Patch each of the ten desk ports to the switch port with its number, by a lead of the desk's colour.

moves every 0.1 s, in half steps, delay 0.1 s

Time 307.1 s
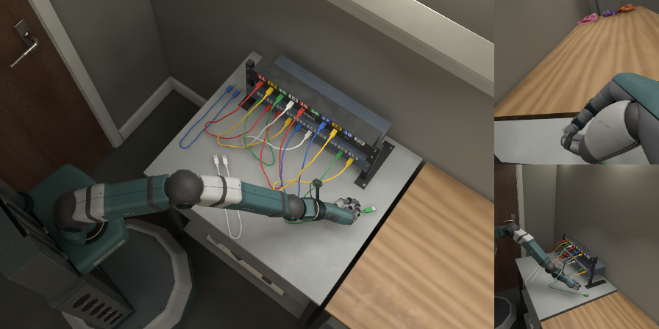C567 R584906383559554560570501429000t515540623i517554624m507543573e459831367

R519522481
R511512489500502498500t500499500
hold
hold
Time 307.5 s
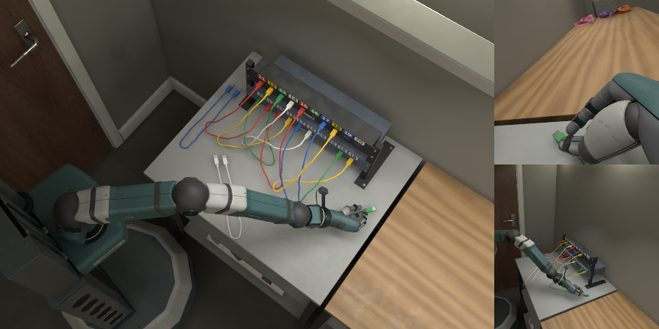C567 R587910380561553559569500428000t515537624i516557626m507544574e461836366

R498500500
Rt500494500i499506500
Rt500491500i499509500
R502500500
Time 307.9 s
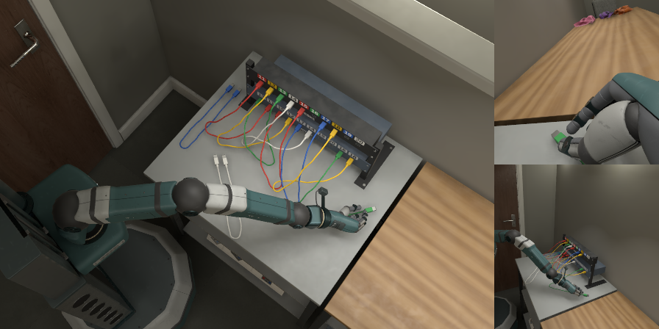C567 R587910380561553559569500428003t515534624i516560625m507544575e461836366

R510504503
R518510505
R526518506
R526524506500500500500
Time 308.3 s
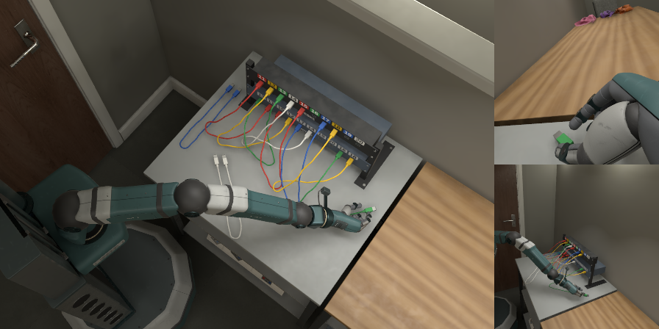C567 R590911381561553559569500428012t515528624i515566626m507544575e462839366

R518526505
R508522503
R504518500
R502512500
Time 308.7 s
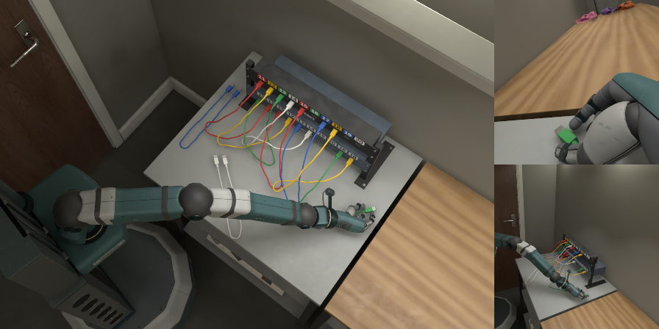C567 R593917382561553559570500428012t515528624i515566626m507544575e463849367

R500508500
R500506500500500500500
Rt499499500
hold
Rt499504500i500495500
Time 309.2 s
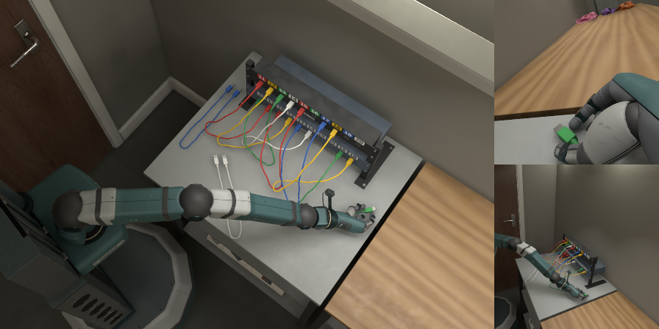C567 R593917382561553559570500428012t516528624i515566625m507544575e463850367

hold
R498504500t499504500i500495500
Rt499504500i500494500
Rt499504500i501493500
